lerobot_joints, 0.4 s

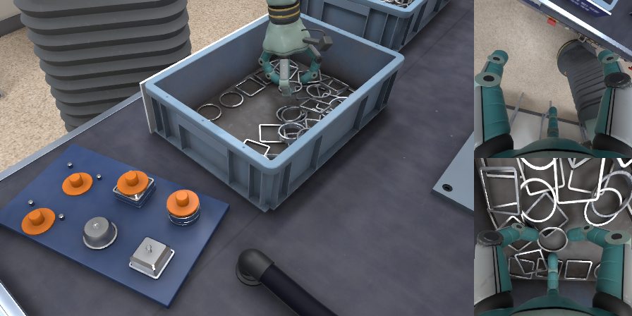R joints -54 128 5 121 -129 43 56, 378 -434 22, 12 -15 -98, -99 -11 -11, 48, tips 0 -32 132, 27 16 132, -27 16 133. L joints 120 25 -94 89 -105 123 -67, 481 108 377, 0 0 -100, 0 -100 0, 142, tips 0 82 147, 71 -41 147, -71 -41 147. Torso joints 382. Base. Camera 118 -1097 546, 15 67 -73, 98 -21 0
{"right_j1.pos": -54.5, "right_j2.pos": 128.3, "right_j3.pos": 4.6, "right_j4.pos": 120.9, "right_j5.pos": -128.8, "right_j6.pos": 42.7, "right_j7.pos": 55.9, "right_grip.pos": 34, "right_thumb_x.pos": 0.0, "right_thumb_y.pos": -32.0, "right_thumb_z.pos": 132.4, "right_index_x.pos": 27.5, "right_index_y.pos": 15.9, "right_index_z.pos": 132.4, "right_middle_x.pos": -27.4, "right_middle_y.pos": 15.8, "right_middle_z.pos": 132.6, "left_j1.pos": 120.4, "left_j2.pos": 25.2, "left_j3.pos": -94.1, "left_j4.pos": 89.2, "left_j5.pos": -105.4, "left_j6.pos": 123.1, "left_j7.pos": -67.4, "left_grip.pos": 100, "left_thumb_x.pos": 0.0, "left_thumb_y.pos": 82.0, "left_thumb_z.pos": 146.6, "left_index_x.pos": 71.1, "left_index_y.pos": -41.1, "left_index_z.pos": 146.5, "left_middle_x.pos": -71.1, "left_middle_y.pos": -41.1, "left_middle_z.pos": 146.5, "t1.pos": 382.0, "forward.pos": 0.0, "left.pos": 0.0, "turn_left.pos": 0.0}

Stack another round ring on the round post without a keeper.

{"right_j1.pos": -55.5, "right_j2.pos": 128.1, "right_j3.pos": 5.2, "right_j4.pos": 120.2, "right_j5.pos": -129.2, "right_j6.pos": 42.5, "right_j7.pos": 56.1, "right_grip.pos": 20, "right_thumb_x.pos": 0.0, "right_thumb_y.pos": -28.0, "right_thumb_z.pos": 132.4, "right_index_x.pos": 23.5, "right_index_y.pos": 13.9, "right_index_z.pos": 132.4, "right_middle_x.pos": -24.3, "right_middle_y.pos": 13.8, "right_middle_z.pos": 132.4, "left_j1.pos": 120.3, "left_j2.pos": 25.1, "left_j3.pos": -94.1, "left_j4.pos": 89.0, "left_j5.pos": -105.4, "left_j6.pos": 123.1, "left_j7.pos": -67.5, "left_grip.pos": 100, "left_thumb_x.pos": 0.0, "left_thumb_y.pos": 82.0, "left_thumb_z.pos": 146.6, "left_index_x.pos": 71.1, "left_index_y.pos": -41.1, "left_index_z.pos": 146.5, "left_middle_x.pos": -71.1, "left_middle_y.pos": -41.1, "left_middle_z.pos": 146.5, "t1.pos": 382.0, "forward.pos": 0.0, "left.pos": 0.0, "turn_left.pos": 0.0}
